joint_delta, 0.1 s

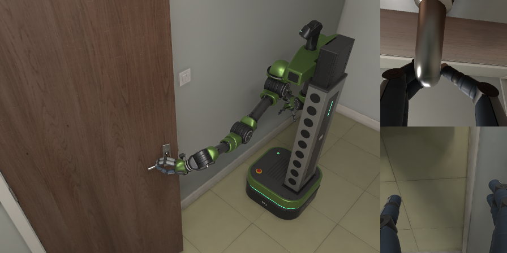R joints 37 -4 79 -24 -108 -38, 277 -423 405, 0 0 -100, 100 0 0, 126, tips 0 -75 146, 12 74 147, -12 74 147. L joints 94 66 42 40 -77 -52, 202 1059 1006, 77 64 -1, 0 -1 -100, 5, tips 0 6 142, 12 -15 145, -12 -16 146. Torso joints 384. Camera -724 1753 2247, 54 -54 -65, -72 -70 -2

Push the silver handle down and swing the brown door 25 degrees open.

R500500499500500500500 L507507487511514481495t500495498i500504499m500505499
